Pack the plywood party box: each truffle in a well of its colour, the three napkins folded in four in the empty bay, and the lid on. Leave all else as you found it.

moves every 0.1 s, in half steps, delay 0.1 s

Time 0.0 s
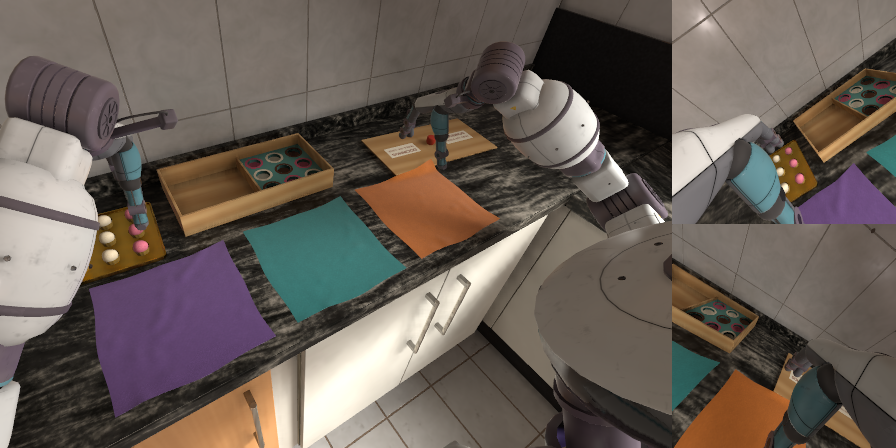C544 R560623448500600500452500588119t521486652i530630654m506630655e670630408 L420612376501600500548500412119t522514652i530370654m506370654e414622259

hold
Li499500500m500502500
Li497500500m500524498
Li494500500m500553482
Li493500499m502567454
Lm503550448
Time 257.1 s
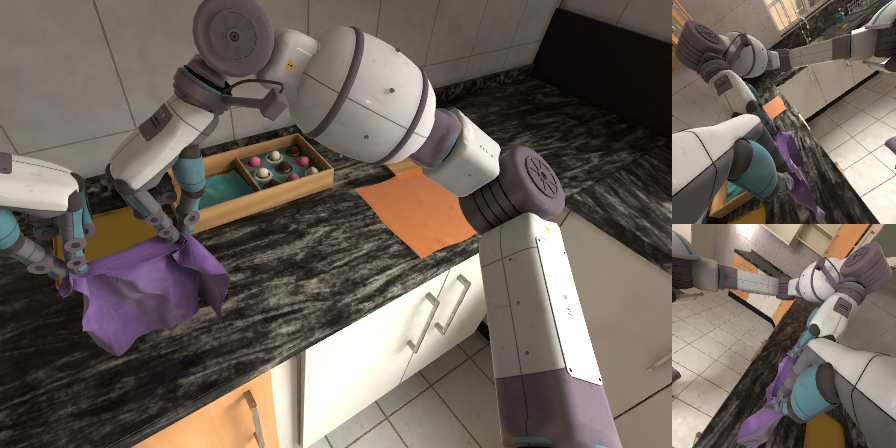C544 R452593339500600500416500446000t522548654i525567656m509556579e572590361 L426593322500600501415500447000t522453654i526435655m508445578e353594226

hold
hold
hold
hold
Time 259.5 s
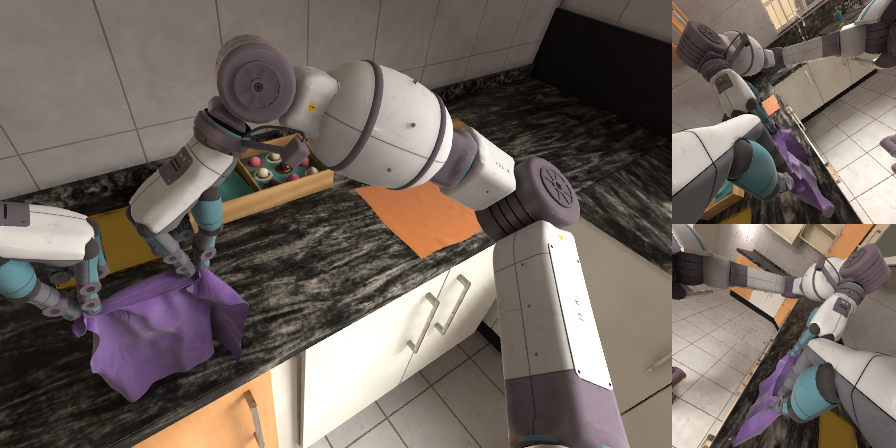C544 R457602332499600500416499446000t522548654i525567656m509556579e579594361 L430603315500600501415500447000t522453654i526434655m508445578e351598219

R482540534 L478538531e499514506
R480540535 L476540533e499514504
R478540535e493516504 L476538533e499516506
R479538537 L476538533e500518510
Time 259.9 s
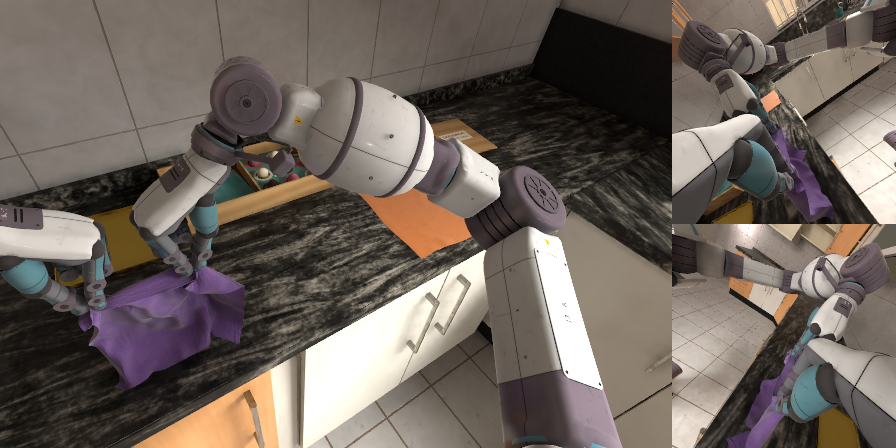C544 R453611339499600500416499446000t522548654i525567656m509556579e577599362 L426612321500600500415500447000t522453654i526434655m508445578e351601221

R480538535 L476538533e503514514
R480540535 L476540533
R479536537 L476536533
R480544535 L476542533
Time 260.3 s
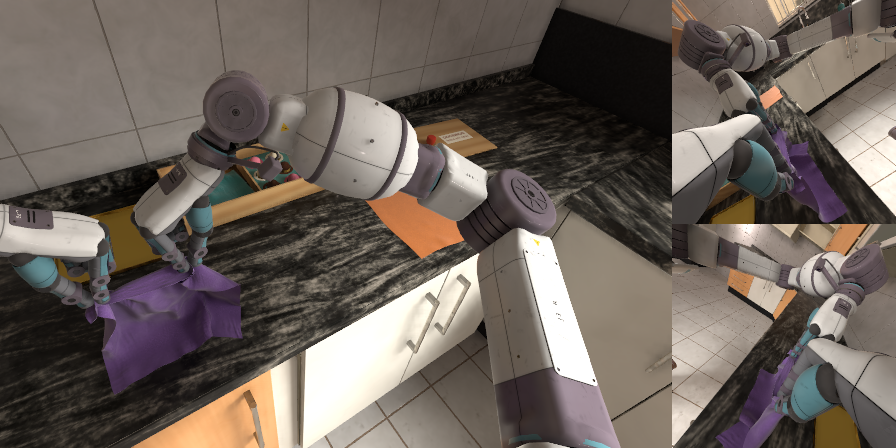C544 R449618346499600500416499446000t522548654i525567656m509556579e575601363 L422619329500600500415500447000t522453654i526434655m508445578e351604224

R481540536 L476538533
R482534534 L480534531
R485528527 L483528526
R489522518 L485520519
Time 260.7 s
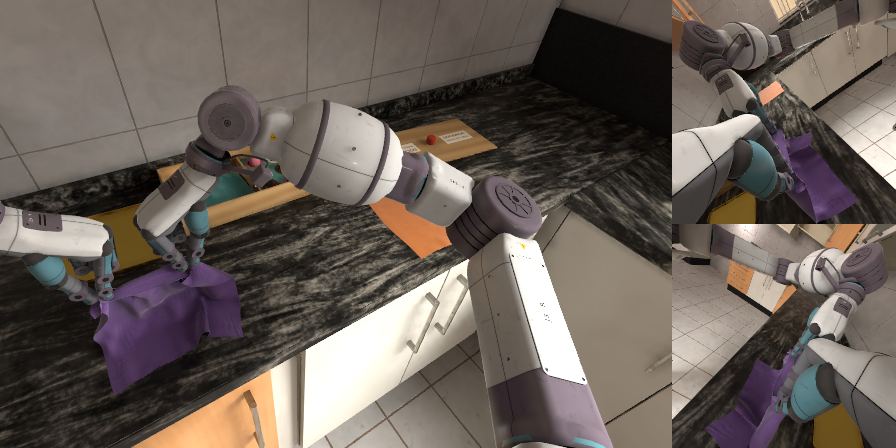C544 R444626353500600500416499446000t522548654i525567656m509556579e571606363 L418627335500600500415500447000t522453654i526434655m508445578e352609227

R493518514 L488516513e501498504
Le500496502
hold
hold
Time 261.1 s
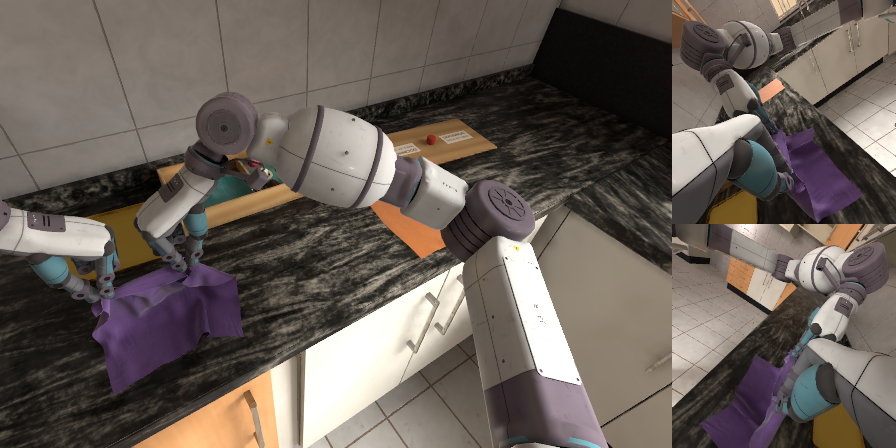C544 R443629355500600500416499446000t522548654i525567656m509556579e570608364 L416630338500600500415500447000t522453654i526434655m508445578e352610228

hold
hold
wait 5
R496508511 L491508508
R490516520 L487516517
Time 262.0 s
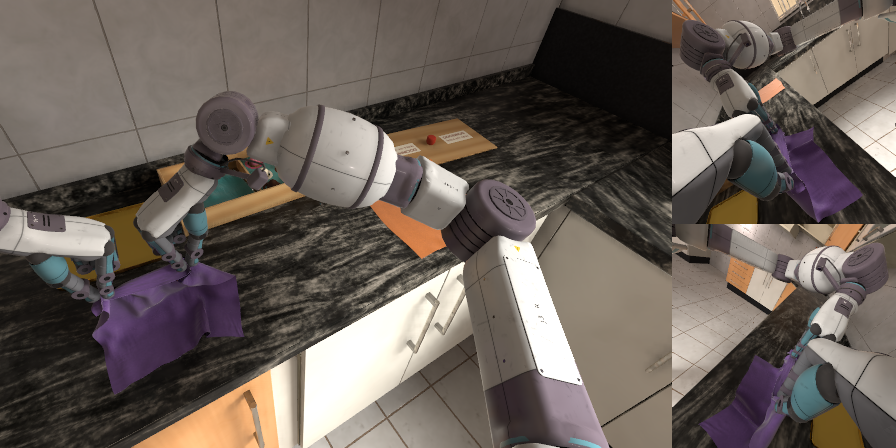C544 R443629355499600500416499446000t522548654i525567656m509556579e570608364 L416629338500600501415500447000t522453654i526434655m508445578e352610228

R484528530 L481526526
R480534535 L476532533
R479536537 L474536536
R479536537 L474536536e506510519
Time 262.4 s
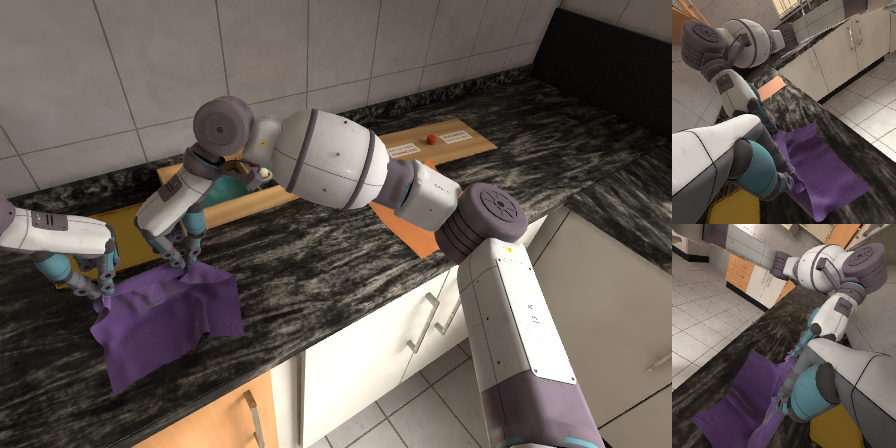C544 R440633360499600500416499446000t522548654i525567656m509556579e567610364 L413634343500600501415500447000t522453654i526434655m508445578e353612231

R479536539 L474536534e505508517
R479536539 L474534536
R477536537 L474534536
R479538537 L474536536
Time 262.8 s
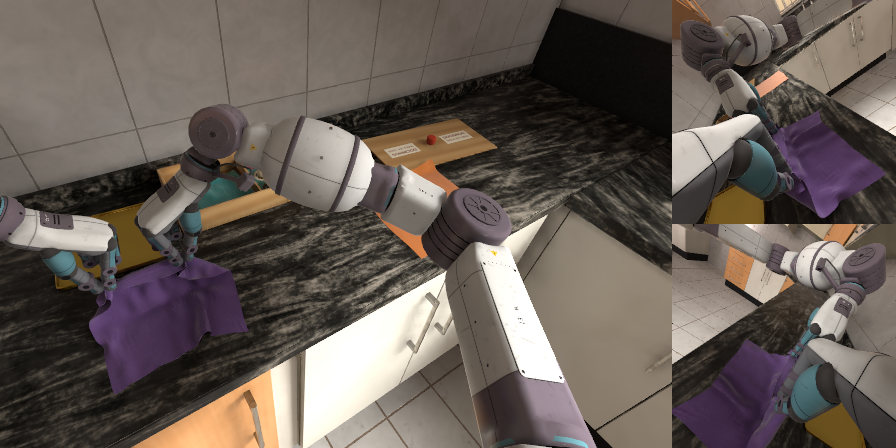C544 R435641367499600499416499446000t522548654i525567656m509556579e562614364 L408641350500600500415500447000t522453654i526434655m508445578e354615235

R479538537 L476536535
R479538537 L476538533
R481538536 L476536533e508508519
R480540535 L476538533
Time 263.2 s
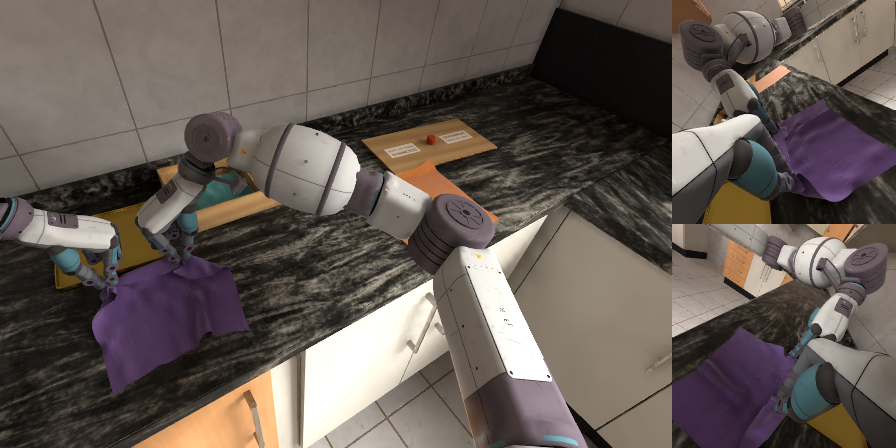C544 R430648375500600499416499446000t522548654i525567656m509556579e556617364 L403649357500600500415500447000t522453654i526434655m508445578e356618240

R482536532 L480534531
R485530527 L480528524
R490522520 L485520519
R493516516 L488514513
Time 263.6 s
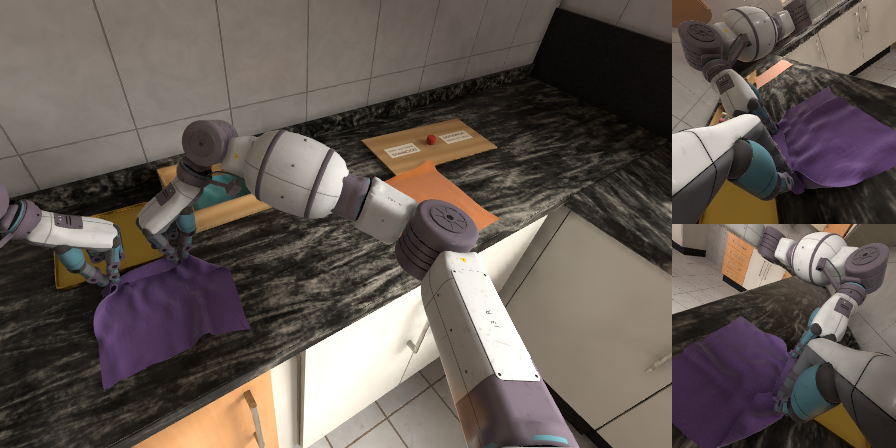C544 R426655381500600499416499446000t522548654i525567656m509556579e551620364 L399656364500600500415500447000t522453654i526434655m508445578e358621244

L493508505
R501506504
hold
hold
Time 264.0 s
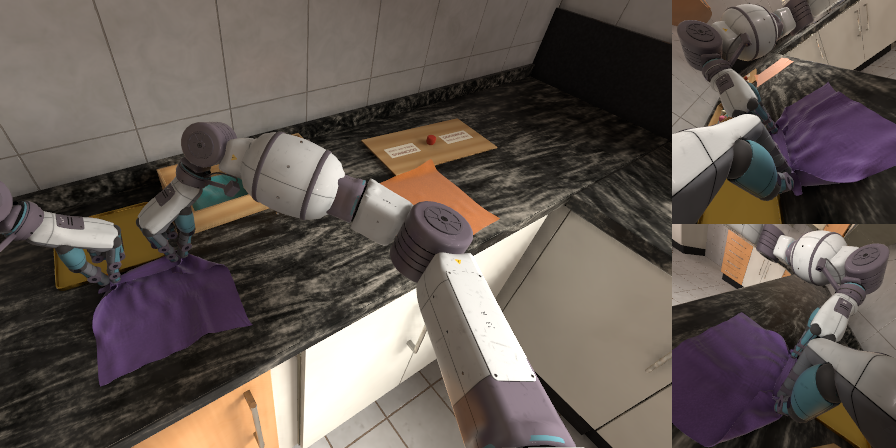C544 R425657383499600500416499446000t522548654i525567656m509556579e549621364 L398658366500600501415500447000t522453654i526434655m508445578e359622246

hold
R500502502t501511495i502488495m500499503 L496500501t501488495i501512495m500500503
Rt500494498i499506499m500500507 Lt500505498i498493499m500500507
Rt500482499i497521500m500499512 Lt500517500i497480500m500501513
Rt500479500i498521499m500499511 Lt500521500i497477499
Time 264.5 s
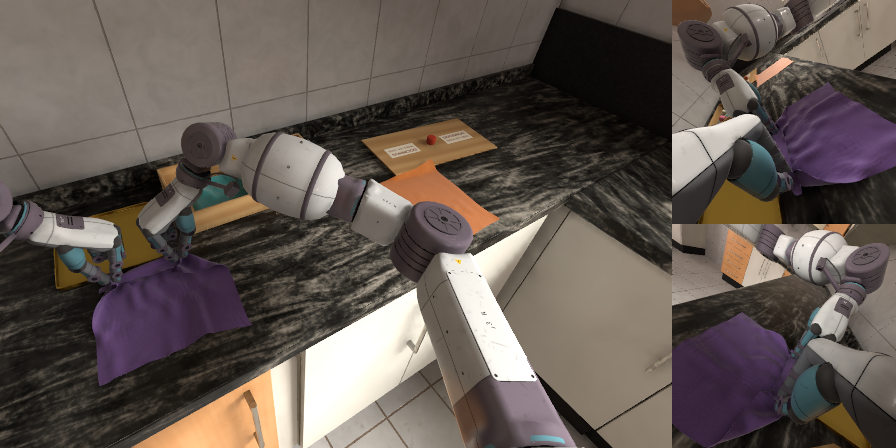C544 R425657383499600500416499447000t522548653i524568656m509555582e549621364 L398658366500600501415500447000t521452653i525432656m508445581e359622246

Rm500498505 Li498483500m500501505
R500500500t500493500i500505499m500500503 Lt500506500i499494499m500500503
Rt500499500
Ri500499500 Li500501500
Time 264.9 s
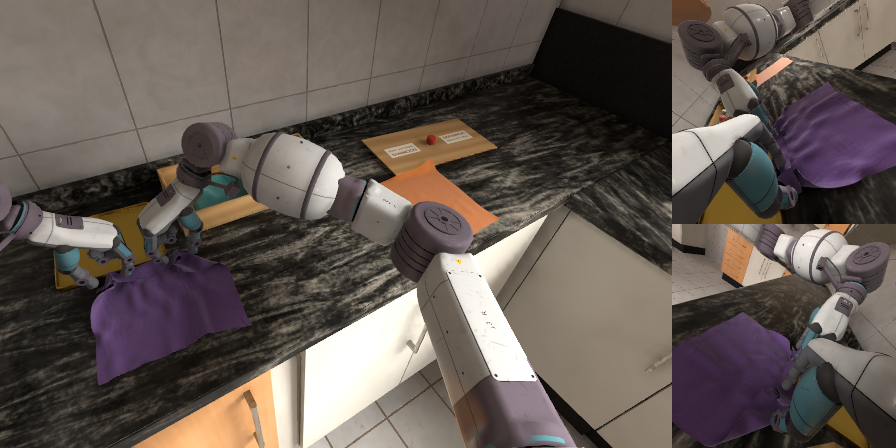C544 R425657383500600500415500447022t522528653i523588655m509554592e549621364 L398658366500600501415500447023t521472653i523412655m508446591e359622246

L500498500
R500498502 L500496502
hold
R498496502 L498498502
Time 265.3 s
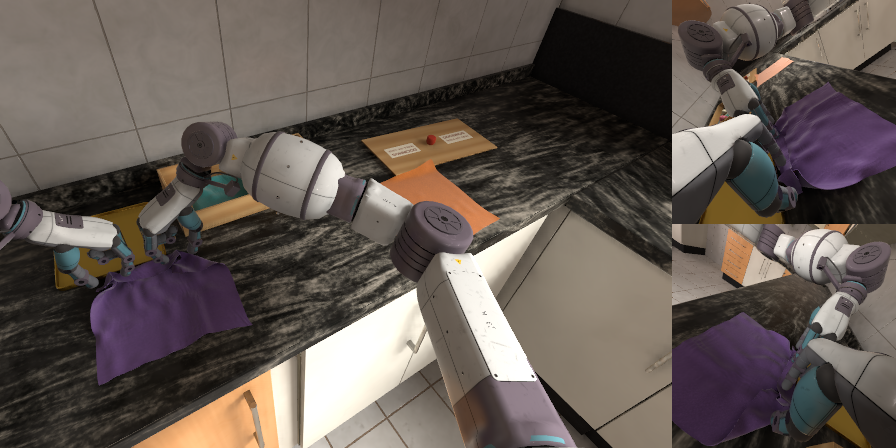C544 R425657383500600500416500447022t522529653i523588655m509554593e549621364 L398657366500600501415500447022t521471653i523412655m509446593e359621246

L498498500
R498498500
L500498500
hold
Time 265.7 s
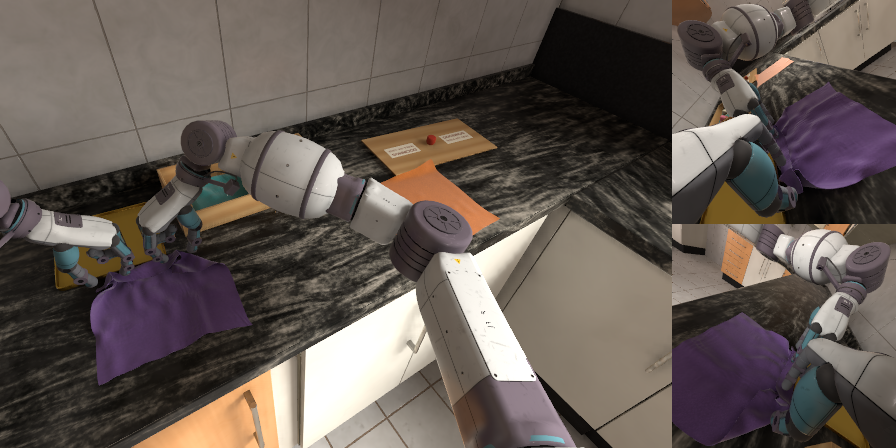C544 R425657383500600500416500446022t522529653i523588655m509554593e549621364 L398657366500600500415500447022t521471653i523412655m509446593e359621246

hold
hold
R500482500 L500484500
R502466500 L502466498
R510454490 L507454486e496476493
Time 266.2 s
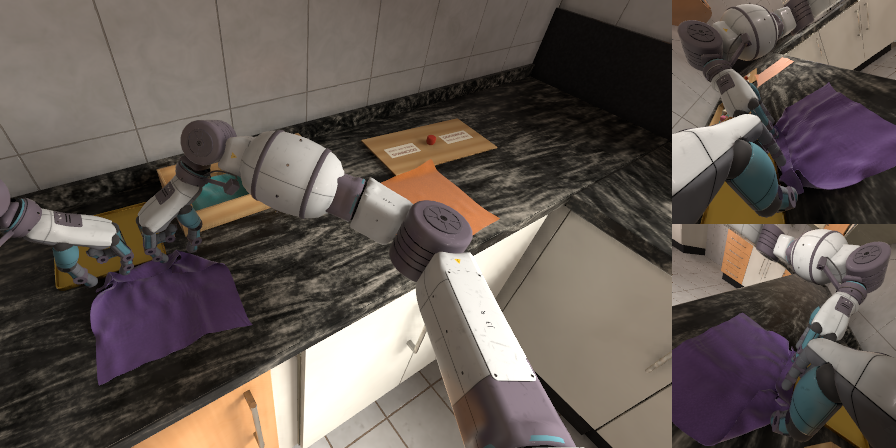C544 R425655383500600500416500446022t522529653i523588655m509554593e549620364 L398656366500600500415500447022t521471653i523412655m509446593e359621246

R522454475 L515456471e490476480
R535464460 L523466451e482482461
R545480448 L530480435
R550482443 L533484428
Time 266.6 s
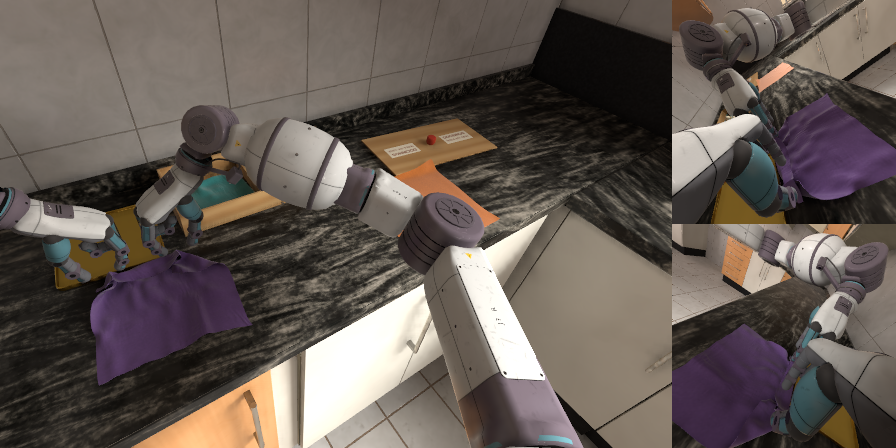C544 R429647379500600500415500447022t522529653i523588655m509554593e554616364 L400647360499600501415500447022t521471653i523412655m509446593e357616242

R550486443e563490500 L533488428
R550492443498502500500 L535494432
R547498442498504498500 L538500433498498498500e483498446
R546510442498508498500 L538512435498496498500e486500448
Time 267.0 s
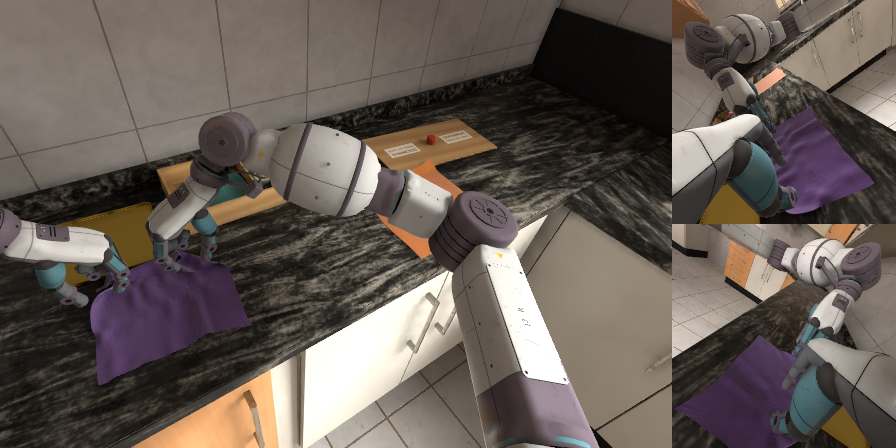C544 R440644366499600501415500447022t522529653i523588655m509554593e568615364 L408644345499600501415500447022t521471653i523412655m509446593e352616230

R546520442498512500500 L541520439500496498500e488506449
R544526442498514500500 L543528440500496498500e491510455
R544528444498514500500 L544528442500496498500e491508455
R539524449498512500500 L539526449500496498500
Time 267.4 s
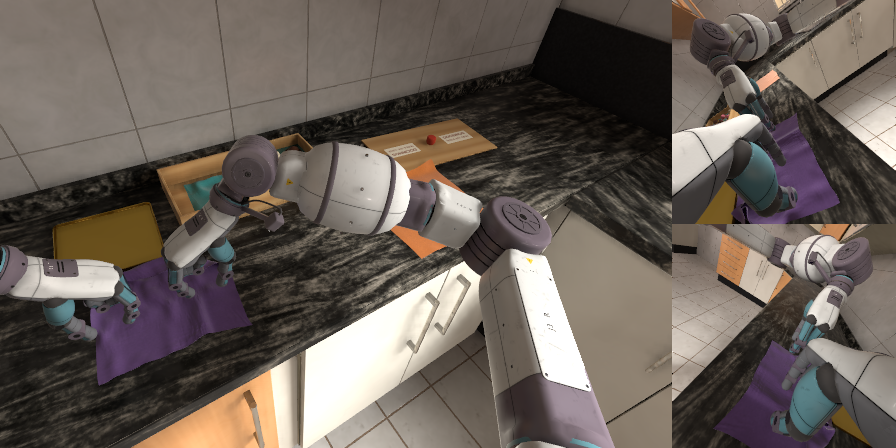C544 R450647354500600500411500454022t522529653i523588655m509554593e581616363 L416648331499600501417500444022t521471653i523412655m509446593e350617219

R532522457498510498500 L532522457498496498500
R522516469498506498500 L524514467498496498500
R516512478500504500500 L516512476
R508506488 L508506488
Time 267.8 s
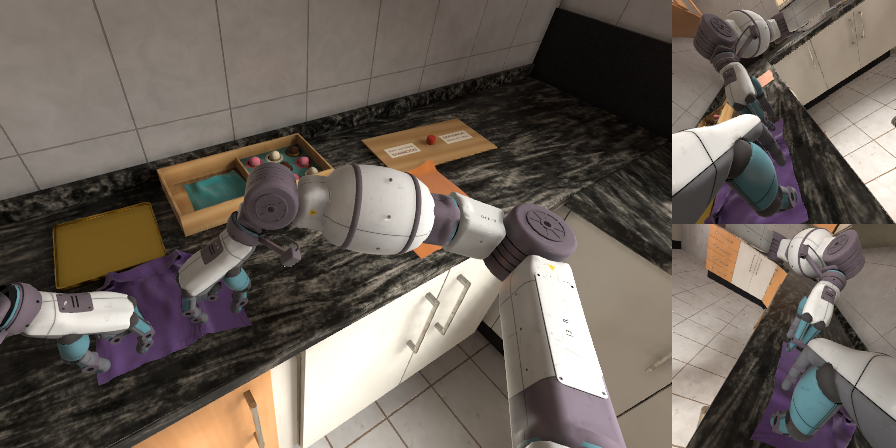C544 R457652344500600500408500461022t522529653i523588655m509554593e590617360 L424653322500600500419500441022t521471653i523412655m509446593e348619212

L504502497500500500500
hold
hold
hold
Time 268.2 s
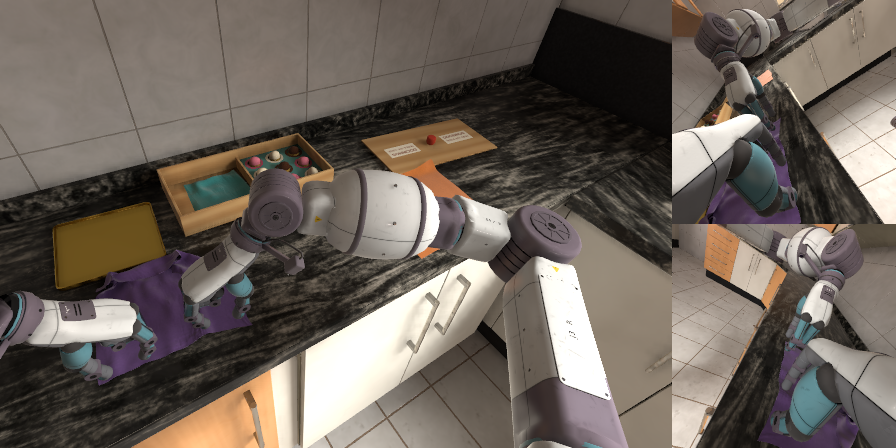C544 R458653343499600500408500462022t522529653i523588655m509554593e592617360 L425653320499600500419500441022t521471653i523412655m509446593e348619211

hold
R504510507 L486510503500504500500
R507522517 L473520507500510500500
R508526521 L467526511500512500500
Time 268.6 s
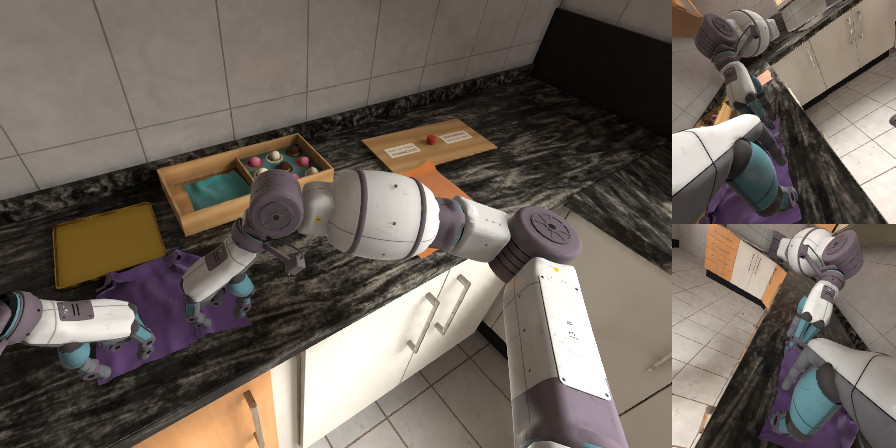C544 R458654344500600500408500462022t522529653i523588655m509554593e592618360 L423655321499600500418500443022t521471653i523412655m509446593e348619211

R508524519 L470524512500512500500
R506514511 L481514506
hold
hold
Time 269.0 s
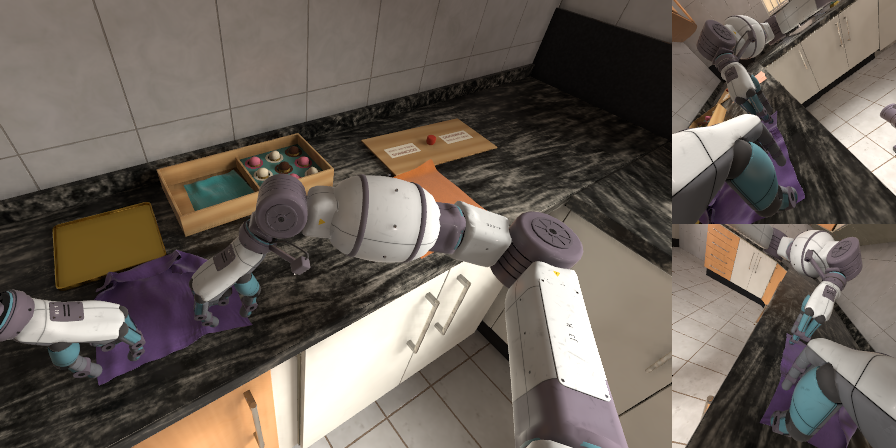C544 R460658347500600500408500462022t522529653i523588655m509554593e594620359 L418659323500600500414500448022t521471653i523412655m509446593e348622211

hold
R493508497 L500508502
R489518496 L500518502
R491522496 L500522500e499498496
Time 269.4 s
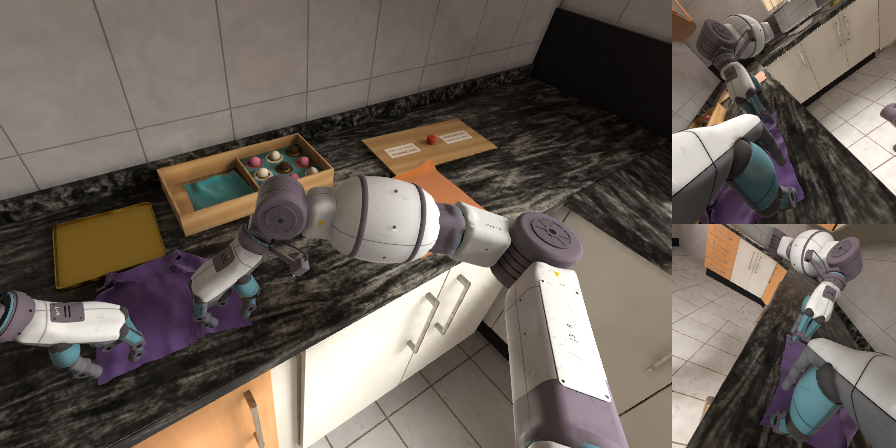C544 R459659347500600500408500462022t522529653i523588655m509554593e594620359 L418660323500600500414500448022t521471653i523412655m509446593e348622211

R495518497 L500518500e499498496
R498510498 L502510500
R500508500
Rt500505499i500496499m500500498 L500508500
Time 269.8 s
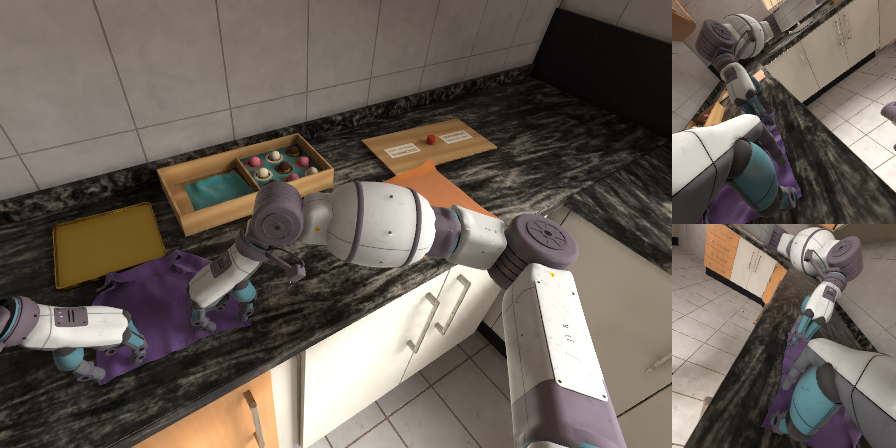C544 R458661346499600500408499462021t521529653i523587654m509554593e593622360 L418662323500600501414500448022t521471653i522413654m509446593e348622210

Rt501509499i501492499m500499496
Rt501513498i502488498 Lt500498500i500501500
R498506500t501516497i502486497m500500496 L502508502t500495500i500504500
R496506499t501515497i502488497m500500496
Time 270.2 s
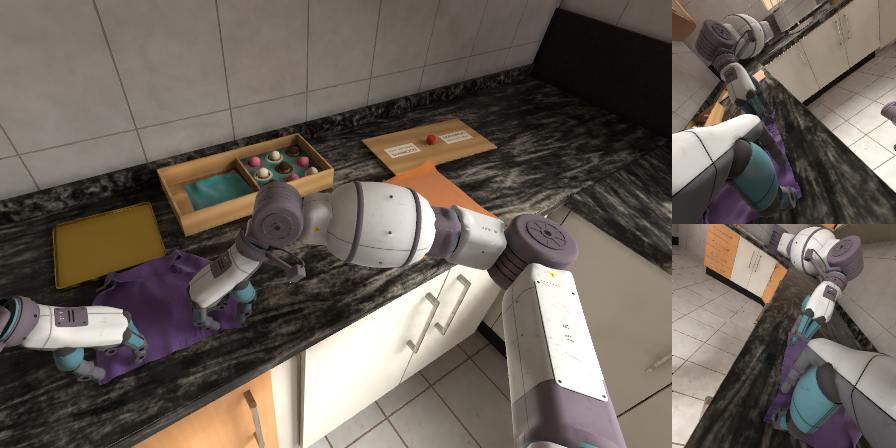C544 R458662346500600500408500462009t522536652i524578653m509553589e593622360 L418662323500600501414500448021t521471653i522413654m509446593e348622210

R496504499t501511497i501491498m500500496 L503508504t500495500i500504500
R496502499t501507498i501494499m500500496 L502508502t500496500i500504500
R496502499t500505499i500495499m500500496 L502508502t500496500i500504500
R496502499t500505499m500500496 L505508503t500496500i500504500
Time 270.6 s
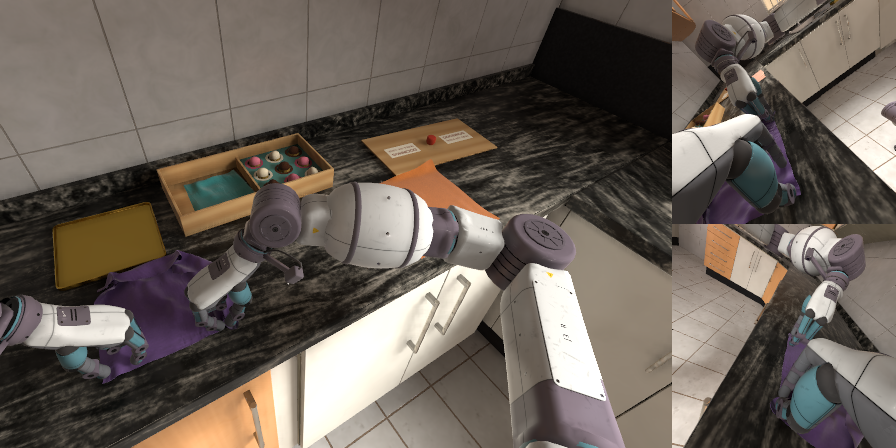C544 R457662346500600500408500462000t523549649i525568651m509554584e592622360 L419662323500600501414500448014t521466653i523416655m509446593e348623211

R496500499t500506499i501495499m500500496 Lt500496500i500505500
R496502499m500501497 L504508501t500496500i500504500
R496502499t500506499i501494499 L504508501t500495500i500505500
R496502499t500507498i501493498m500502499 L502508502t500496500i501505500
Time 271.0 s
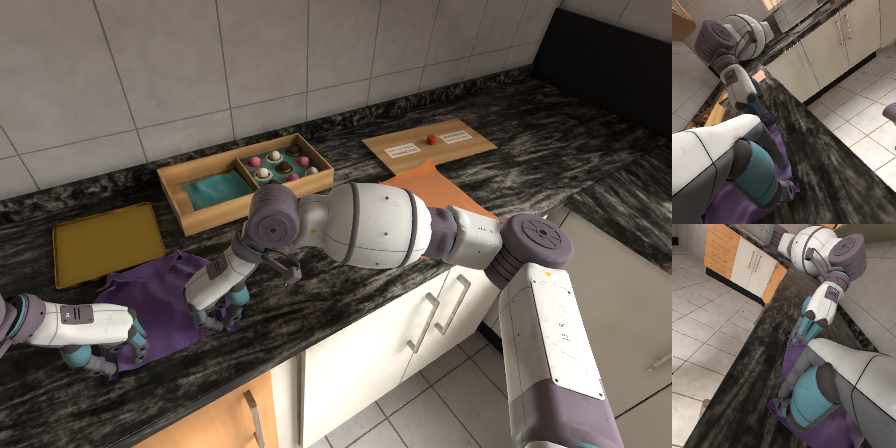C544 R456662346500600500408500462000t523549650i525568651m509554580e591622360 L420662324500600501415500448007t521462653i523421655m509446593e348623212

R496502499t500508498 L502508502t500495500i501505500
R496502499t500509498i501492498m500501499 L502508502t500495500i501505500
R494502499 L502508502t500495500i501505500
Ri501491497 L502508500t500495500i501505500
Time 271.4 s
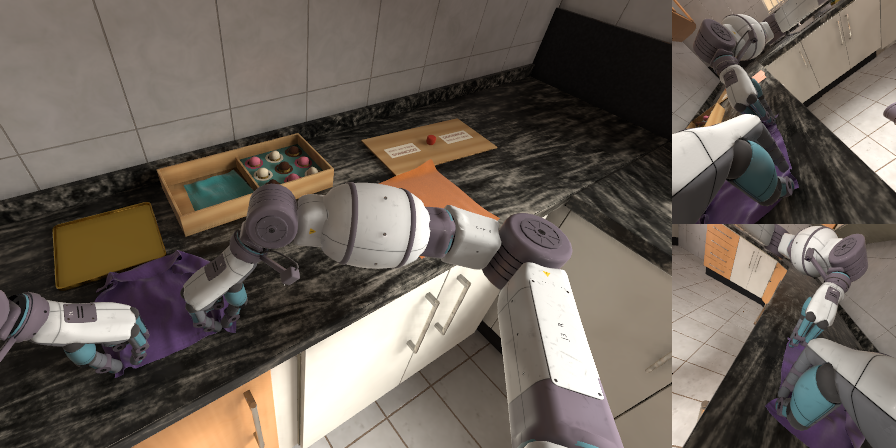C544 R456662345500600500408500462000t522549651i525567652m509556579e590622360 L420662324500600501415500448001t521457654i524426655m509446593e349623213

R494504499t501511497i502490497 L504508499t500494500i501506500
L504510501t501494498i501506498
R496504499t501511496 Lt502486496i502513496m500500497
Rt501510496i501491496 Lt502481493i503518493m500501496
